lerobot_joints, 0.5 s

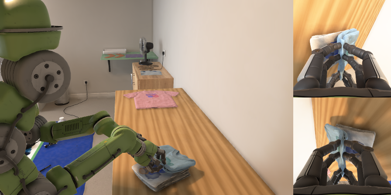R joints -19 -42 46 96 158 66 -9, 482 -74 120, 68 18 -71, -71 -11 -70, 2, tips 19 -8 146, 18 10 144, -18 8 145, -18 -10 146. L joints -39 -26 26 106 126 86 21, 465 41 121, 70 4 -71, 71 11 70, 0, tips 17 9 145, 18 -8 144, -18 -9 146, -18 7 147. Torso joints 782. Base. Camera 54 -752 688, 45 83 -34, 88 -48 -1
{"right_j1.pos": -18.9, "right_j2.pos": -41.7, "right_j3.pos": 46.2, "right_j4.pos": 96.4, "right_j5.pos": 158.4, "right_j6.pos": 66.1, "right_j7.pos": -8.9, "right_grip.pos": 2, "right_thumb_x.pos": 19.4, "right_thumb_y.pos": -7.8, "right_thumb_z.pos": 146.3, "right_index_x.pos": 18.4, "right_index_y.pos": 10.2, "right_index_z.pos": 144.1, "right_middle_x.pos": -18.4, "right_middle_y.pos": 7.9, "right_middle_z.pos": 145.0, "right_ring_x.pos": -18.4, "right_ring_y.pos": -10.3, "right_ring_z.pos": 146.1, "left_j1.pos": -38.6, "left_j2.pos": -25.9, "left_j3.pos": 26.2, "left_j4.pos": 106.1, "left_j5.pos": 125.7, "left_j6.pos": 86.0, "left_j7.pos": 21.0, "left_grip.pos": 0, "left_thumb_x.pos": 17.4, "left_thumb_y.pos": 8.7, "left_thumb_z.pos": 144.8, "left_index_x.pos": 18.4, "left_index_y.pos": -7.6, "left_index_z.pos": 143.7, "left_middle_x.pos": -18.4, "left_middle_y.pos": -9.2, "left_middle_z.pos": 145.7, "left_ring_x.pos": -18.4, "left_ring_y.pos": 7.1, "left_ring_z.pos": 147.1, "t1.pos": 781.7, "forward.pos": 0.0, "left.pos": 0.0, "turn_left.pos": 0.0}

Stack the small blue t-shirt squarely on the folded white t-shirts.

{"right_j1.pos": -20.7, "right_j2.pos": -44.2, "right_j3.pos": 38.8, "right_j4.pos": 97.4, "right_j5.pos": 159.5, "right_j6.pos": 50.3, "right_j7.pos": 0.0, "right_grip.pos": 0, "right_thumb_x.pos": 18.5, "right_thumb_y.pos": 11.8, "right_thumb_z.pos": 135.7, "right_index_x.pos": 18.4, "right_index_y.pos": -13.3, "right_index_z.pos": 132.1, "right_middle_x.pos": -18.4, "right_middle_y.pos": -18.3, "right_middle_z.pos": 129.7, "right_ring_x.pos": -18.4, "right_ring_y.pos": 17.7, "right_ring_z.pos": 130.9, "left_j1.pos": -44.8, "left_j2.pos": -27.8, "left_j3.pos": 20.4, "left_j4.pos": 104.8, "left_j5.pos": 119.8, "left_j6.pos": 77.4, "left_j7.pos": 36.0, "left_grip.pos": 0, "left_thumb_x.pos": 18.3, "left_thumb_y.pos": -7.4, "left_thumb_z.pos": 136.2, "left_index_x.pos": 18.4, "left_index_y.pos": 14.4, "left_index_z.pos": 131.5, "left_middle_x.pos": -18.4, "left_middle_y.pos": 18.8, "left_middle_z.pos": 130.0, "left_ring_x.pos": -18.4, "left_ring_y.pos": -23.3, "left_ring_z.pos": 128.4, "t1.pos": 781.7, "forward.pos": 0.0, "left.pos": -0.1, "turn_left.pos": 0.0}
